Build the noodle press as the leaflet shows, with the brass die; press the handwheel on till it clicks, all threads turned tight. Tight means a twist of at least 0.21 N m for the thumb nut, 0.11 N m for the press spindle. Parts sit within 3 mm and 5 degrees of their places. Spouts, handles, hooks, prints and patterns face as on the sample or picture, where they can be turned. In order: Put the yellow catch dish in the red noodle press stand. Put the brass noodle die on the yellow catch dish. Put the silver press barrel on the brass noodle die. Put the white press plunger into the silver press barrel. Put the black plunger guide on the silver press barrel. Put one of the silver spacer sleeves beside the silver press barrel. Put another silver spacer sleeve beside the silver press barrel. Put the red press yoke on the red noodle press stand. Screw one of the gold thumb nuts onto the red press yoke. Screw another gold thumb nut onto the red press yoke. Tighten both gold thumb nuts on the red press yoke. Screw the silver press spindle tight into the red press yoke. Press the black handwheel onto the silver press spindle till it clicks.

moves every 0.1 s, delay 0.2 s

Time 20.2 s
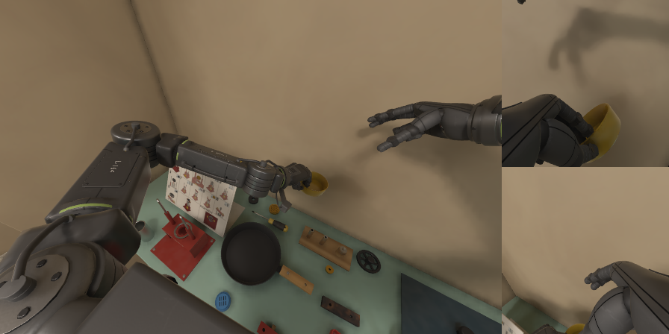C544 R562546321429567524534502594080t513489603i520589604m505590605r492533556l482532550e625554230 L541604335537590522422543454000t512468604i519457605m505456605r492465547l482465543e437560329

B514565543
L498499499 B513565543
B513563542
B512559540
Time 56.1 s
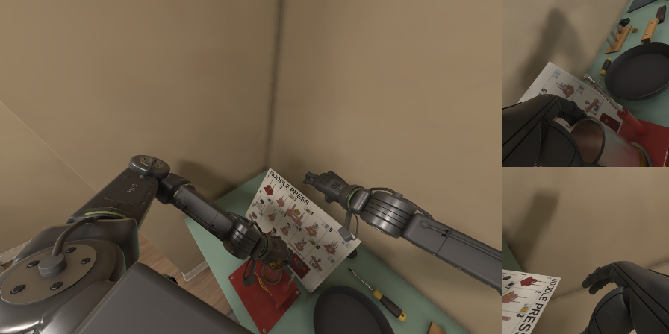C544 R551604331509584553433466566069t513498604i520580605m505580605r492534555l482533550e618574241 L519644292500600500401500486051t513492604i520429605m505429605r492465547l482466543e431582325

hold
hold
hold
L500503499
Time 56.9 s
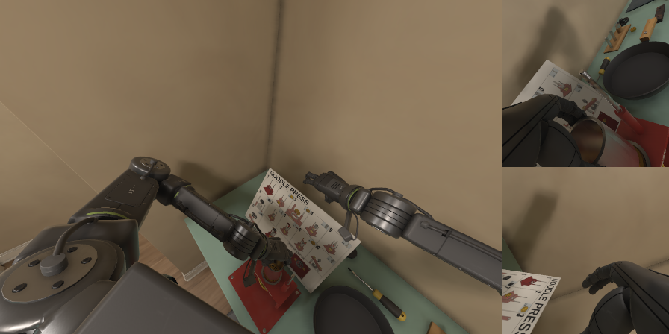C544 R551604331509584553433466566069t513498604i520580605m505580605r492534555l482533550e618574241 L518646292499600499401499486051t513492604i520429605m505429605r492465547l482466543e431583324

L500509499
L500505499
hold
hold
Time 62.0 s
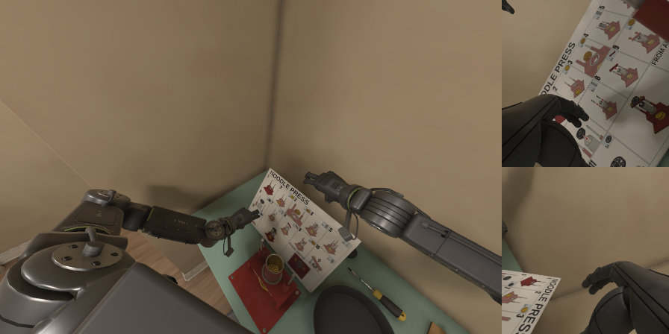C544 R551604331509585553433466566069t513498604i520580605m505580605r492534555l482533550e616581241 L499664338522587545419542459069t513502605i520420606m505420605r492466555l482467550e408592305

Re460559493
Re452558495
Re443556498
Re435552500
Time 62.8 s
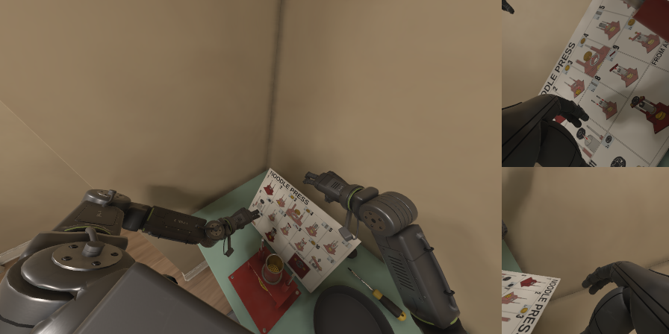C544 R551604331508584553433465566069t513498604i520580605m505580605r492534555l482533550e587616238 L499664338522587545419542459069t513502605i520420606m505420605r492466555l482467550e408592306

hold
R501499499
hold
Rt500501500i500498500m500499500 L500499499
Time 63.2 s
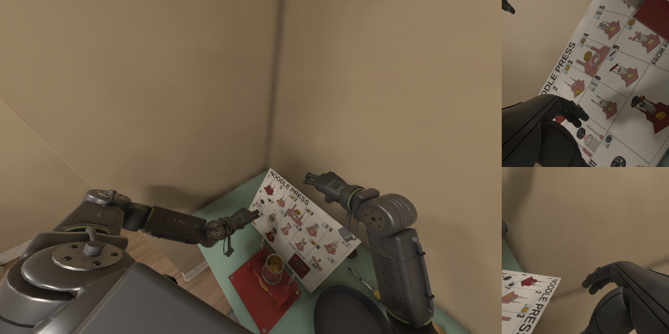C544 R551604331509584553433466566069t513498604i520580605m505580605r492534555l482533550e579621238 L499664338522587545419542459069t513502605i520420606m505420605r492466555l482467550e409592305

R504500495500501500500t500507500i500493500m500494500e506499497
R509502491t500512500i500487500m500488500e517496490
R520505482500502500500t500512500i500487500m500488500e534491477
R532508472499504500500t500511500i500488500m500488500e541489463
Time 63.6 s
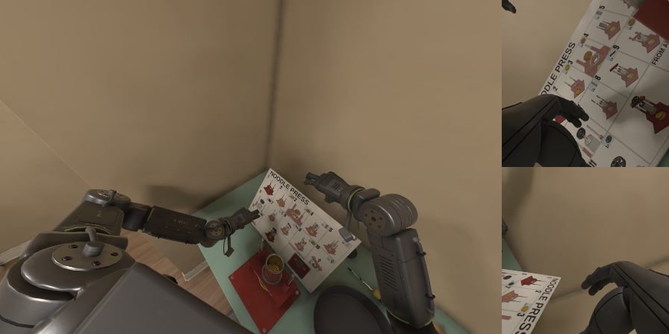C544 R552604330509585553434466566061t513502605i520576605m505576605r492534555l482533550e579621238 L499664338522587545419542459069t513502605i520420606m505420605r492466555l482467550e408592305

R543511463499505500500t500510500i500495500m500495500
R549513457498506500500t500503500i500495500m500495500
R552514454498507499500t500503500m500496500
R553514453498508499500i499498500m500498500
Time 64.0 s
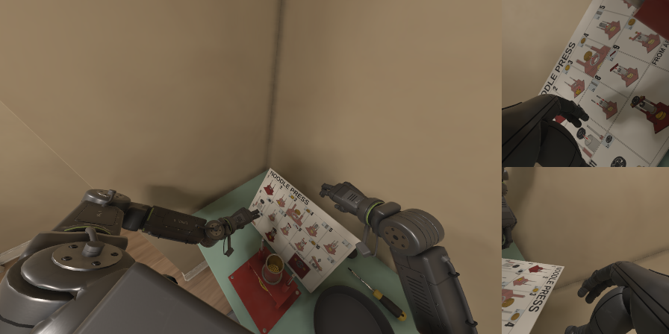C544 R562607322511585552437466570035t513516605i520563605m505564605r492534555l482533550e590618228 L499664338522587545419542459069t513502605i520420606m505420605r492466555l482467550e408592305

R553514452498508499500t500500499m500499500e516484433
R553514451498509499500t500503500i500499500m500498500e510481433
R552514450497510499500t501510498i500495499m500494498r500500499l500500499e505479434
R551513449497510499500t500500501i501500500m500499500r499500500l500499500e500477436
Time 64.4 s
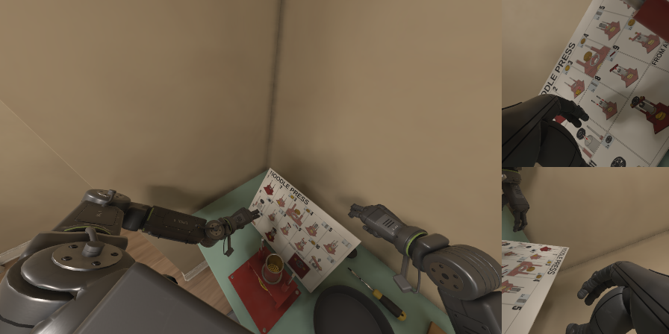C544 R579612307516586549443468575031t513517604i520560605m505561605r492534555l482533550e598614206 L499664338522587545419542459069t513502605i520420606m505420605r492466555l482467550e408592306

R550513448497511499500t500498500i500501500m500502500e493477439
R550513447497512499500m500503501r500500501l500500501e486480443
R548513446497513499500e479483447
R547513445497514498500e473486452
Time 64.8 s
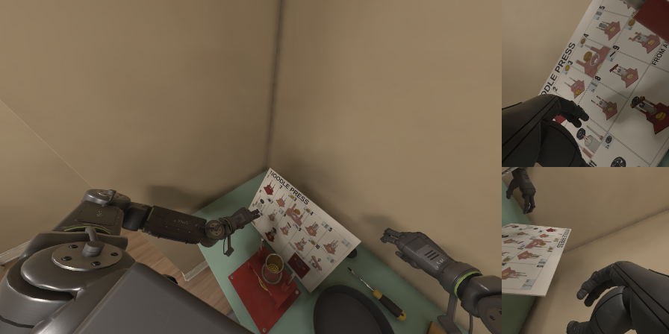C544 R596616291521587545451470582028t513519604i520559605m505560605r491534555l482533550e598607185 L499664338522587545419542459069t513502605i520420606m505420605r492466555l482467550e408592306

R546512443496515498500e468489456
R545512441496516498500e463494463
R543512439496517498500e459499468
R541512438496517499500e459499472
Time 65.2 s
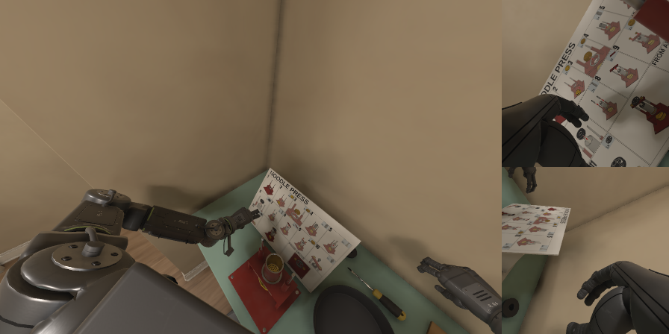C544 R611620274528588538464473589029t513518604i520560605m505560605r492534556l482533550e590602169 L499664338522587545419542459069t513502605i520420606m505420605r492466555l482467550e408592306

R538512436497518499500
R536511435497519499500
R534511434497520498500
R533511433496521498500
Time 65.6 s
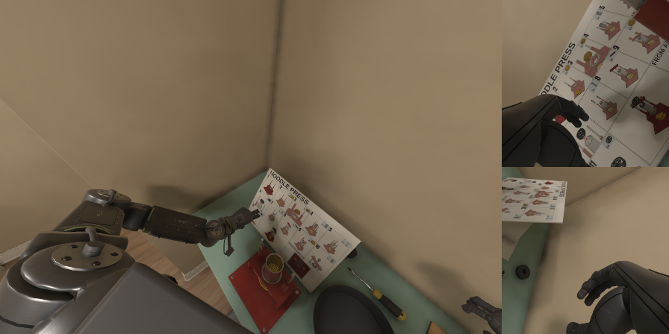C544 R624624254535589530480476595029t513518604i520560605m505560605r492534556l482533550e578601159 L499664338522587545419542459069t513502605i520420606m505420605r492466555l482467550e408592306

R531511432497522499500e460505492
R529511431497523499500e460511498
R527511431498524499500
R525512431498524500500
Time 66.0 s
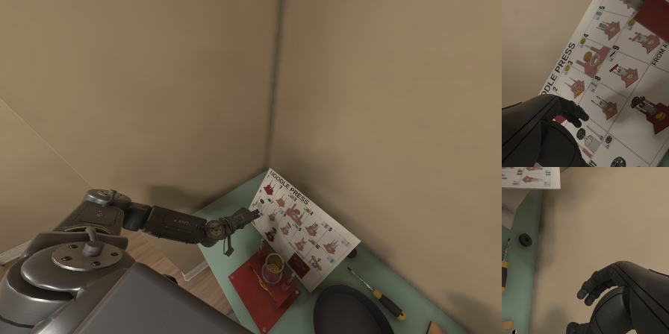C544 R635627233542589519502479598029t513518604i520560605m505560605r492534556l482533550e566600154 L499664338522587545419542459069t513502605i520420606m505420605r492466555l482467550e408592306

R524512430499525500500
R522513429499525500500
R521513429500525501500
R520514429501526502500
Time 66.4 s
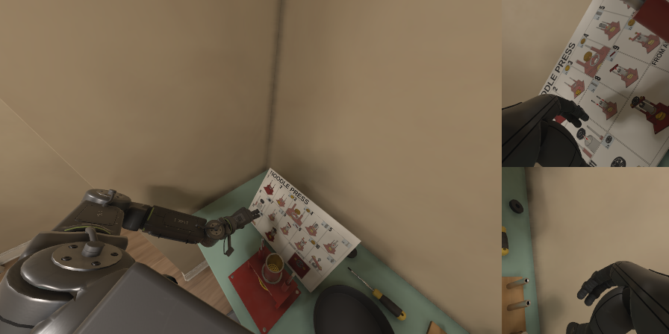C544 R644630211545589506527480594029t513518604i520560605m505560605r492534556l482533550e555602153 L499664338522587545419542459069t513502605i520420606m505420605r492466555l482467550e408592306

R519515429502526503500
R519517429503526504500
R518519429504525506500
R517521430506524508500
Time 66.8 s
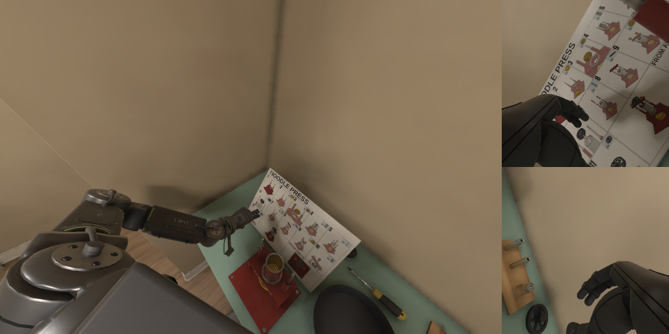C544 R651634189544590495552479583029t513518604i520560605m505560605r492534556l482533550e550602153 L499664338522587545419542459069t513502605i520420606m505420605r492466555l482467550e408592306

R517523432507522510500
R516526436508520513500
R514529444508517516500
R513531451508514519500
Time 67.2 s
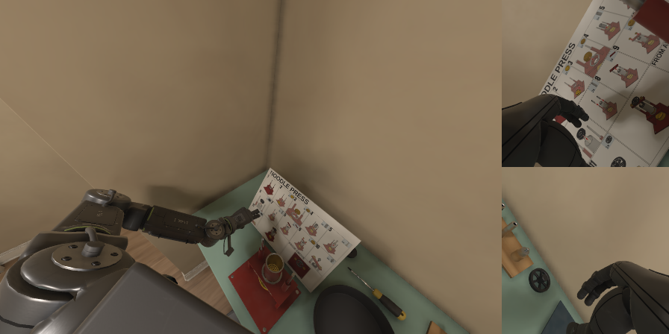C544 R657640167534594492573479565029t513518604i520560605m505560605r492534556l482533550e552602153 L499664338522587545419542459069t513502605i520420606m505420605r492466555l482467550e408592306

R510535462508512521500
R508538472507509522500
R504536483505507518500
R501530491
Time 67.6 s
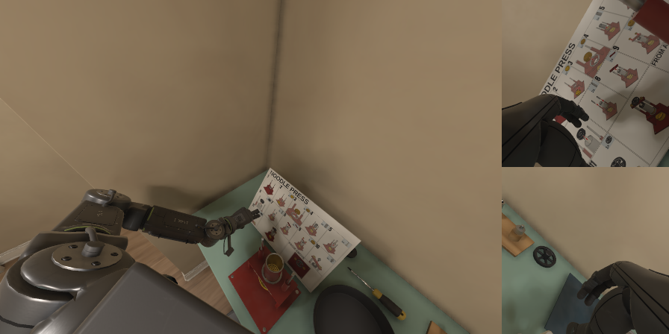C544 R660651152513599498585490552029t513518604i520560605m505560605r492534556l482533550e563600153 L499664338522587545419542459069t513502605i520420606m505420605r492466555l482467550e408592307

R499520496
R498511499
hold
R499501500
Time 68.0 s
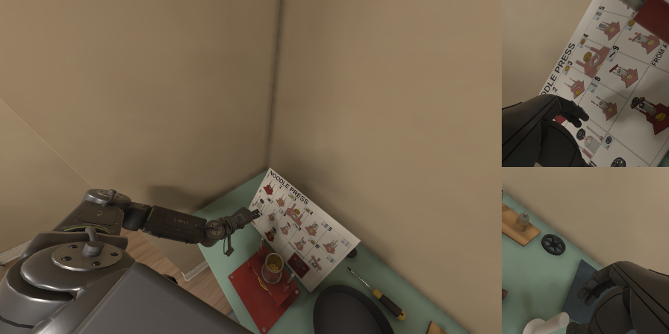C544 R661660149500600501588499548029t513518604i520560605m505560605r492534556l482533550e572599156 L499664338522587545419542459069t513502605i520420606m505420605r492466555l482467550e408592306

hold
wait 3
R498500501
hold
hold
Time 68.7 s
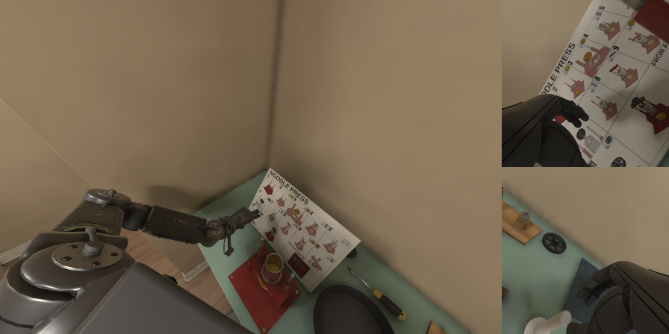C544 R661661149500600501588500548029t513518604i520560605m505560605r492534556l482533550e573599156 L499664338522587545419542459069t513502605i520420606m505420605r492466555l482467550e408592307

hold
R500505500499499500500
R500511500
R500518500
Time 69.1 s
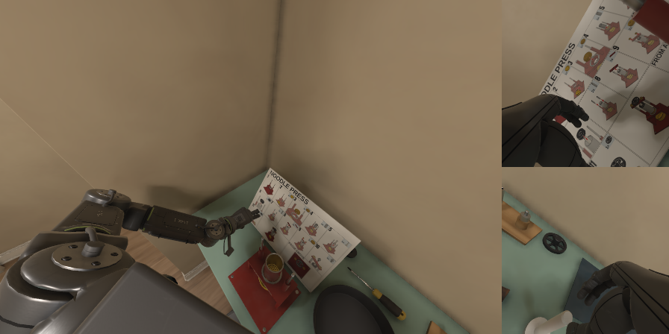C544 R661661149500600501588500548029t513518604i520560605m505560605r492534556l482533550e573600156 L499664338522587545419542459069t513502605i520420606m505420605r492466555l482467550e408592307

R500522500
R500522500
R499519500
R499512500
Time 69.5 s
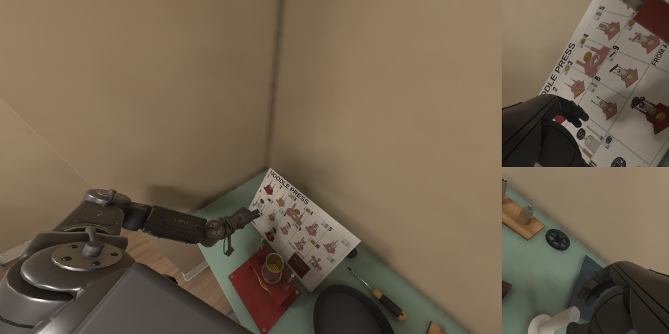C544 R661667149500600500587500549029t513518604i520560605m505560605r492534556l482533550e575601158 L499664338522587545419542459069t513502605i520420606m505420605r492466555l482467550e408592307

hold
R499502500
hold
hold
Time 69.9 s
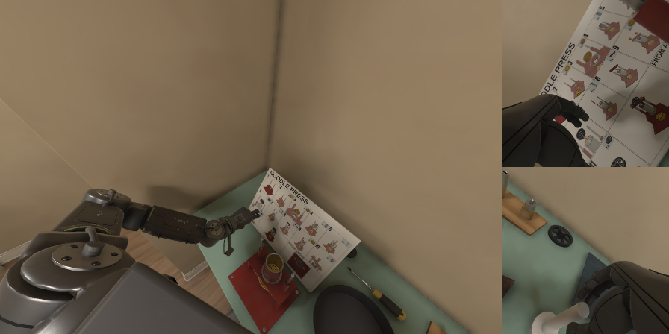C544 R661671149500600500587500549029t513518604i520560605m505560605r492534556l482533550e577603160 L499664338522587545419542459069t513502605i520420606m505420605r492466555l482467550e408592306

hold
Rt500504500i500496500m500495500
hold
Rt500504500i500496500m500494499
Rt500503500i500496500m500494499
Rt500503500i500496500m500495500
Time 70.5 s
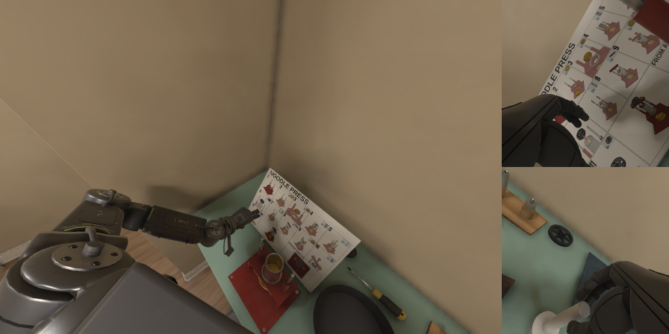C544 R661671149500600500587500549023t513521604i520557605m505557605r492534556l482533550e577603160 L499664338522587545419542459069t513502605i520420606m505420605r492466555l482467550e408592306

Rt500503500i500496500m500496500
Rt500503500i500496500m500496500
Rt499501500i500496500m500500501
Rt499499500i500495500m500501500
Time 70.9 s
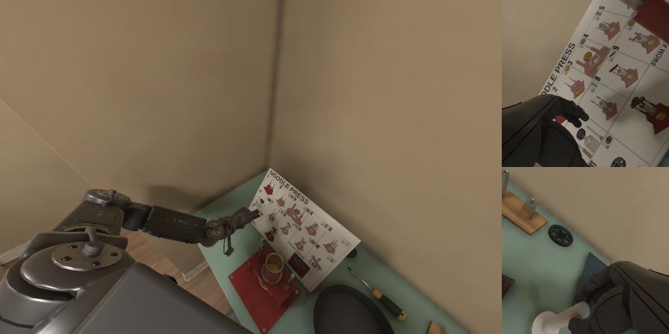C544 R661671149500600500587500549015t513524604i520552605m505551605r492534556l482533550e577603160 L499664338522587545419542459069t513502605i520420606m505420605r492466555l482467550e408592306

Rt500506498i499498499m500497498r500500499l500500499
Rt502513496i499496498m500494497r500500497l500500498
Rt502510498i499499499m500496499l501500498
Rt501510498i499497499m500496499l501500498
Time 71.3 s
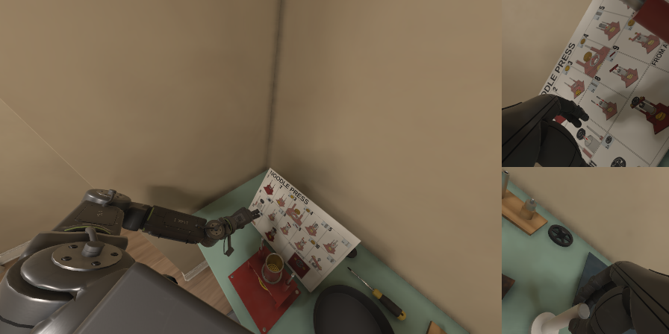C544 R661671149500600500587500549013t512524604i520549606m505550605r492534556l482533550e577603160 L499664338522587545419542459069t513502605i520420606m505420605r492466555l482467550e408592306

Rt501510497i499495498m499495498r500500498l501500498
Rt501511497i499494498r500500498l500500498
Rm499494497r500500498l500500498
Rr500500498l500500498
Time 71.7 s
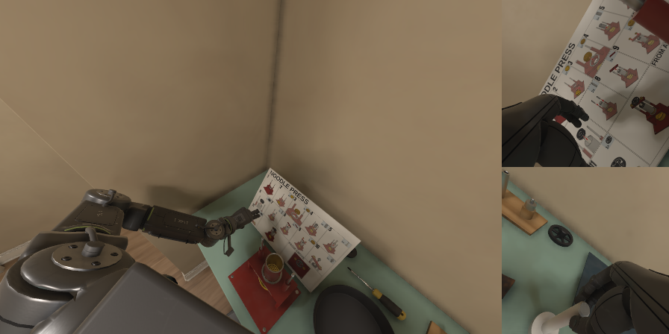C544 R661671149500600500587500549011t513526604i520551605m505550605r492534553l483533547e577603160 L499664338522587545419542459069t513502605i520420606m505420605r492466555l482467550e408592306

Rr500500498
R499498500
R499493500r500501498l500501498
R499485501500499500500
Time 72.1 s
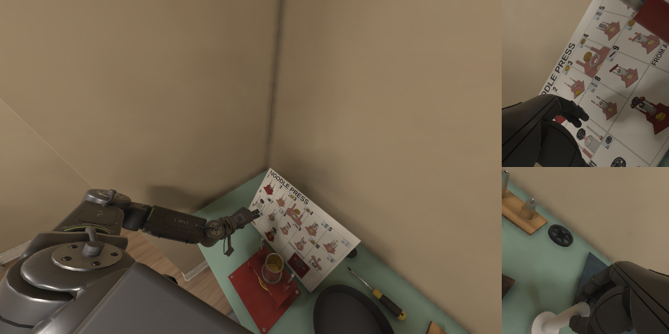C544 R661671149500600500587500549011t513526604i520550605m504549605r492533550l482533545e577603160 L499664338522587545419542459069t513502605i520420606m505420605r492466555l482467550e408592306

R498473504500494500500
R496464508500488500500
R491459516500482500500t500512496i499494498r499501499l500501499
R487460525500478500500t500514496i499493498m500494498
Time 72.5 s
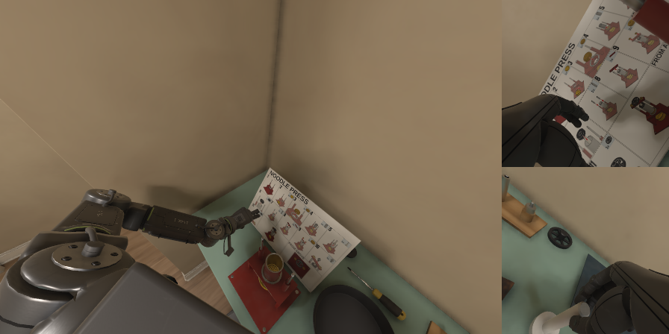C544 R660667150500600500587500550011t513526604i520550605m504549605r492534548l482534543e575602159 L499664338522587545419542459069t513502605i520420606m505420605r492466555l482467550e408592307

R482463535500476500500t501515495i499492497m500493497
R478466543500475500500t501516495m500492497r500501499
R475469550501475500500
R473471556501475501500r500501500
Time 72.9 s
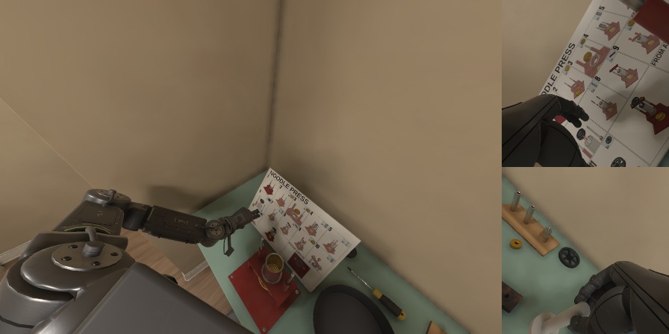C544 R657655157500600499574500568011t513527604i520550605m505550605r491535547l482535543e571598154 L499664338522587545419542459069t513502605i520420606m505420605r492466555l482467550e408592307

R471474559501475501500
R470476562501476501500
R469479563501477501500
R469481564501477500500
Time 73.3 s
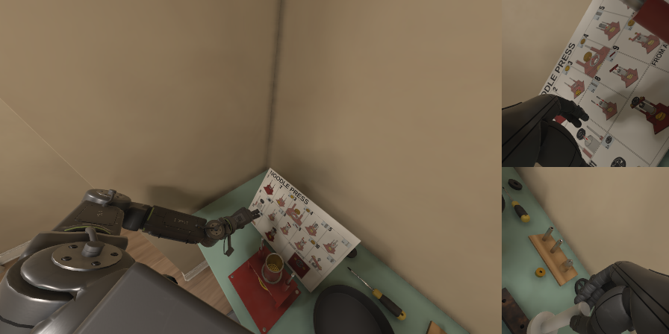C544 R650645174500600499552501585010t513527604i520550605m505549605r492536547l482535542e566596151 L499664338522587545419542459069t513502605i520420606m505420605r492466555l482467550e408592307

R469482565501478500500
R468483565501479500500
R468485565501480501500
R467485564501480501500
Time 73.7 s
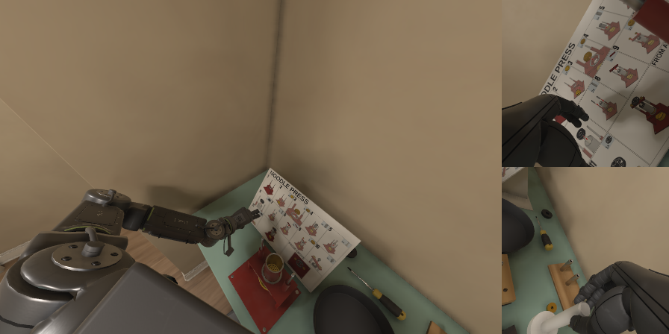C544 R640639194501600499529501596010t513527604i520550605m505549605r491536547l482535542e565596151 L499664338522587545419542459069t513502605i520420606m505420605r492466555l482467550e408592306

R466486564501480501500
R466486564501481501500e525496507
R465487564501481500500e533486504
R464488563501482500500e538484507
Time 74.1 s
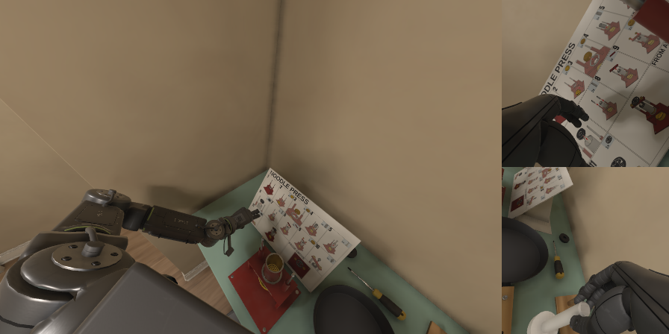C544 R630634215500600499507501600010t513527604i520550605m505549605r491536547l482535542e569596152 L499664338522587545419542459069t513502605i520420606m505420605r492466555l482467550e408592306

R462488562501482501500
R460488561501482501500
R459488560501482501500
R458488560501482501500
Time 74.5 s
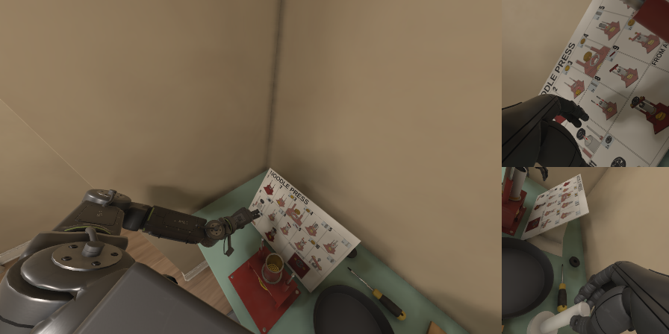C544 R619630235501600499487501599010t513527604i520550605m505549605r491536547l482535542e580592154 L499664338522587545419542459069t513502605i520420606m505420605r492466555l482467550e408592306

R457487559501483501500
R456487558501483500500
R453487555501483500500
R451487553502483500500e550478556
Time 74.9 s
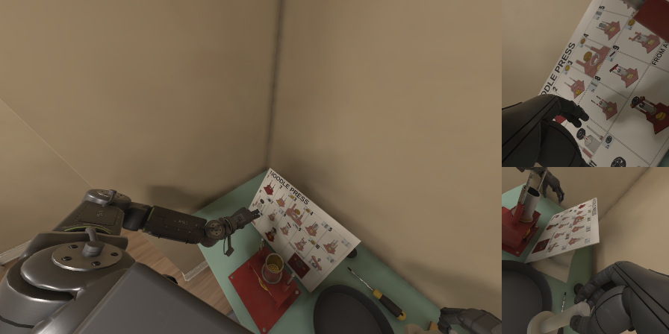C544 R605627255500600499467501594010t513527604i520550605m505549605r491536547l482535542e596590163 L499664338522587545419542459069t513502605i520420606m505420605r492466555l482467550e408592306

R450486549501483501500e541487561
R449486546501484501500e527507565
R446485543501484500500e512526569
R443484541501484500500e505530574
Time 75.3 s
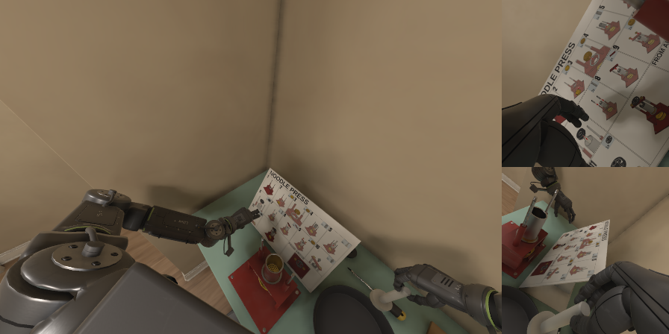C544 R590623272500600499449501586010t513527604i520550605m505549605r491536547l482535542e612584181 L499664338522587545419542459069t513502605i520420606m505420605r492466555l482467550e408592306

R438482538501483500500e503522576
R436482534501483500500e501511577
R434481529501483500500e499502576
R432481523501483500500e497494574
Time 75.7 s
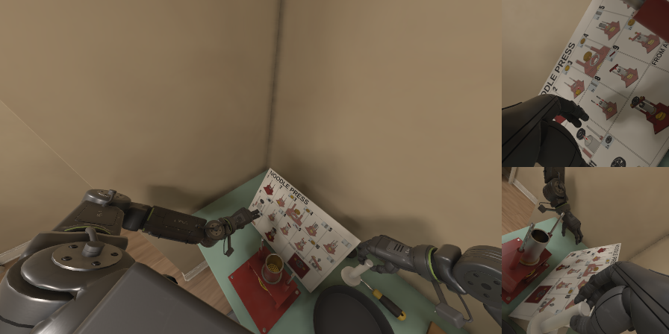C544 R572619286500600499435501576010t513527604i520550605m505549605r491536547l482535542e616592203 L499664338522587545419542459069t513502605i520420606m505420605r492466555l482467550e408592306

R431482516501484500500e494488572
R430482510501484500500e492482570
R429483504500484500500e489477569
R429485498500484501500e485473566
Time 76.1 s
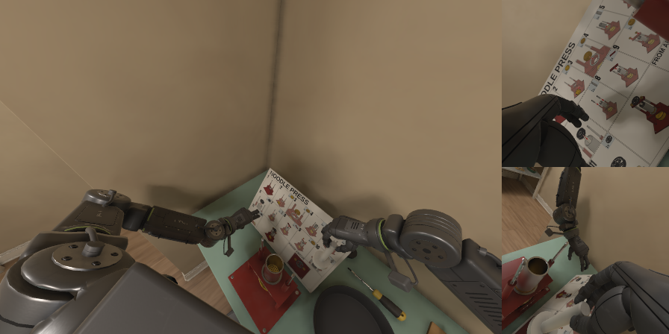C544 R551613294500600499422501563010t513527604i520550605m505549605r491536547l482535542e615592227 L499664338522587545419542459069t513502605i520420606m505420605r492466555l482467550e408592305

R434492492500483501500e482473559
R442501489500483501500e480482547
R461509490500487500500
R479514493
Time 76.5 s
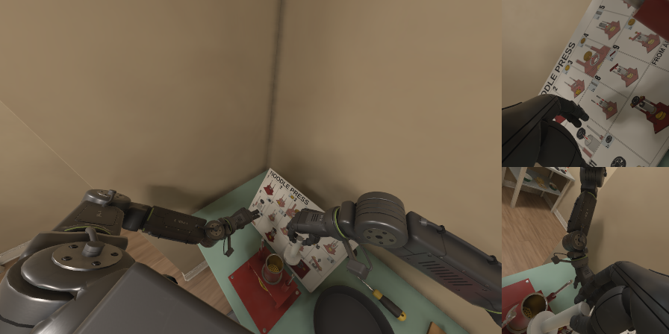C544 R528609295500600499412501548010t513527604i520550605m505549605r491536547l482535542e611584248 L499664338522587545419542459069t513502605i520420606m505420605r492466555l482467550e408592305

R492512496
hold
hold
hold
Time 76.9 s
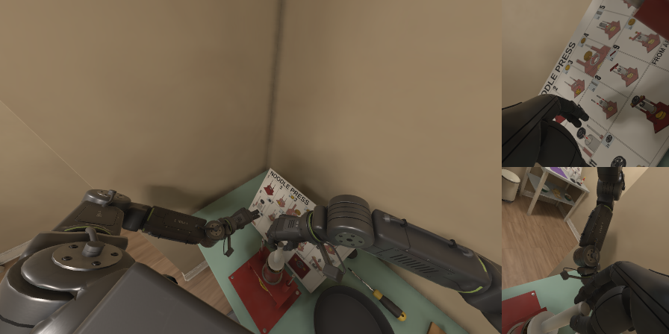C544 R519613292501600499407501538010t513527604i520550605m505549605r491536547l482535542e607584255 L499664338522587545419542459069t513502605i520420606m505420605r492466555l482467550e409592305

Rt502516494i498492497m500491495
hold
hold
hold
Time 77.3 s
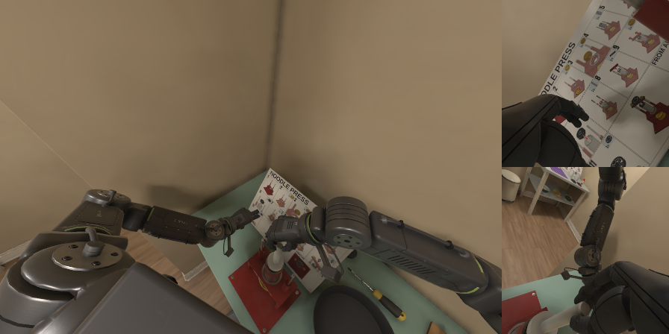C544 R518613293500600499407501537010t513527604i520550605m505549605r491536547l482535542e606584255 L499664338522587545419542459069t513502605i520420606m505420605r492466555l482467550e408592305

R501499498
hold
R501499498
hold
hold
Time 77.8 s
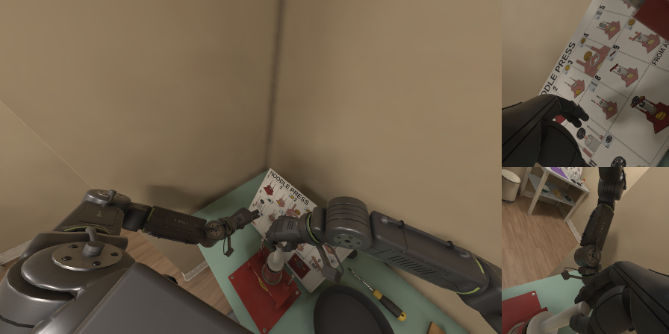C544 R518613292500600499407501537010t513526604i519550605m505549605r491536547l482535542e606584255 L499664338522587545419542459069t513502605i520420606m505420605r492466555l482467550e408592305

R501503498501499500500
R501507498
R501512499502500500500
R501514499
R501514499
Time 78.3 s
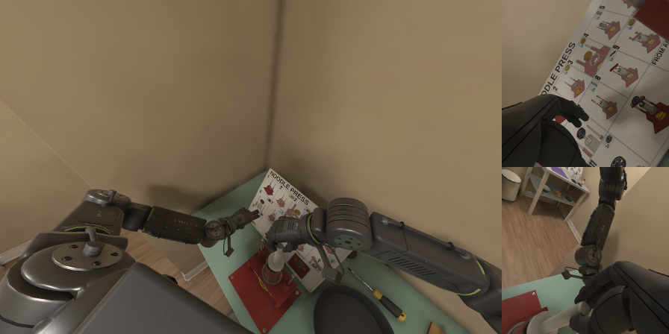C544 R519614292500600500407500537010t513526604i519550605m505549605r491536547l482535542e607584254 L499664338522587545419542459069t513502605i520420606m505420605r492466555l482467550e408592305

R501512498
R500510499t500516494m500492496
R500507499
hold
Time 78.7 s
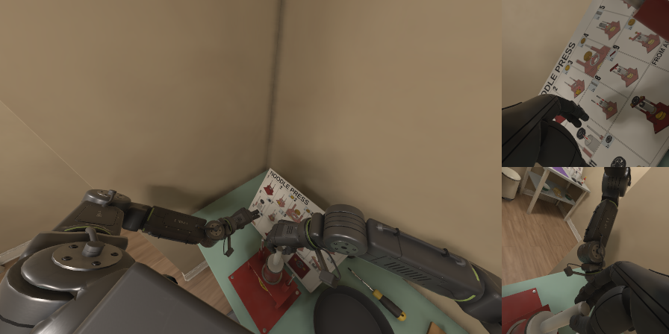C544 R519619292500600501407500537010t513526604i519550605m505549605r491536547l482535542e607587253 L499664338522587545419542459069t513502605i520420606m505420605r492466555l482467550e408592305

hold
hold
R501500498
hold
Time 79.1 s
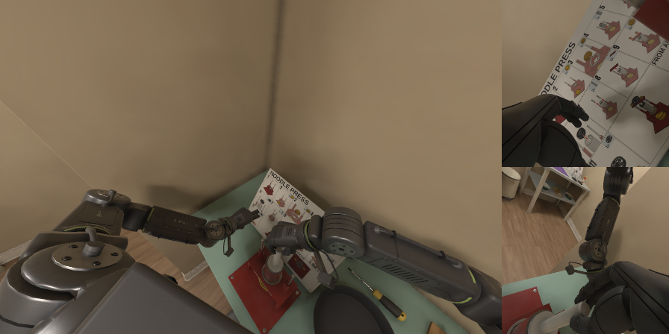C544 R519621293500600501407500537010t513526604i519550605m505549605r491536547l482535542e607588252 L499664338522587545419542459069t513502605i520420606m505420605r492466555l482467550e408592305

hold
R500504499
R500510499
R500519499
R500527498
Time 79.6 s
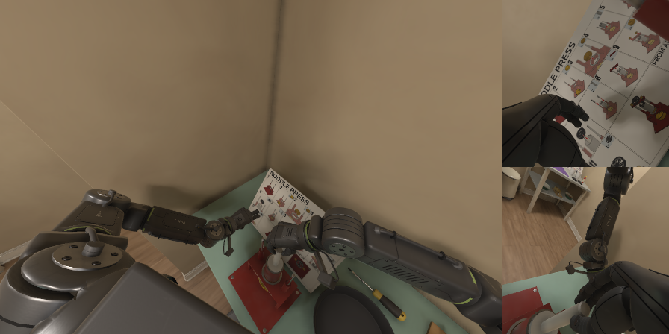C544 R519621293500600501407500537010t513526604i519550605m505549605r491536547l482535542e607588252 L499664338522587545419542459069t513502605i520420606m505420605r492466555l482467550e408592305

R500532498
R500534498
R500534499
R501531499
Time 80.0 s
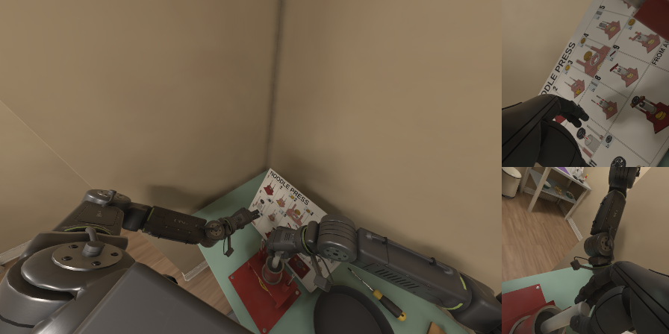C544 R519629293500600501407500537010t513526604i519550605m505549605r491536547l482535542e606591250 L499664338522587545419542459069t513502605i520420606m505420605r492466555l482467550e408592305

R500525499
R500518499
hold
hold
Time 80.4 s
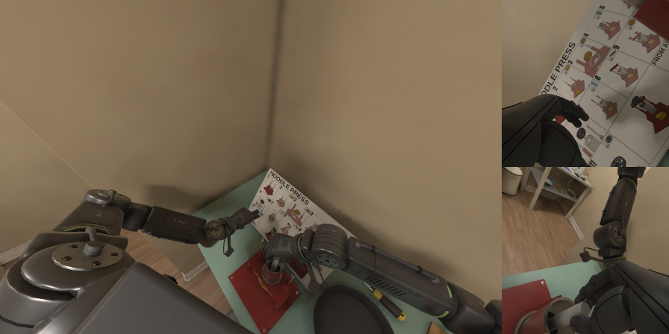C544 R519639293500600501407500537010t513526604i519550605m505549605r491536547l482535542e604596247 L499664338522587545419542459069t513502605i520420606m505420605r492466555l482467550e408592305

R500501498
hold
hold
Rt500508498i499496499m500496498
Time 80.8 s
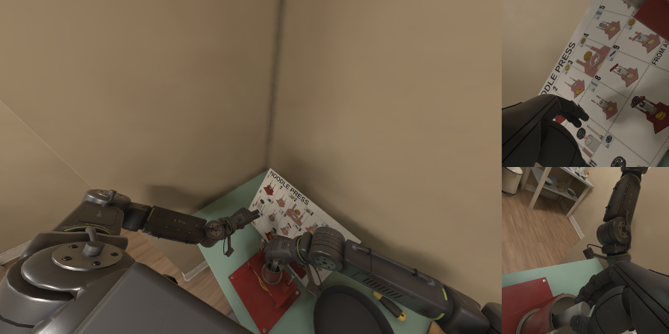C544 R519642293500600501407500537010t513526604i519550605m505549605r491536547l482535542e604597246 L499664338522587545419542459069t513502605i520420606m505420605r492466555l482467550e408592305

R501500499t500501500i500499500m500499500
Rt500499500i500501500m500501500
Rt500499500i500502500m500502500
Rt500498500i500503500m500503500
Rt500498500i500503500m500503500
Rt500492500i500509500m500510500r500498502l500499503
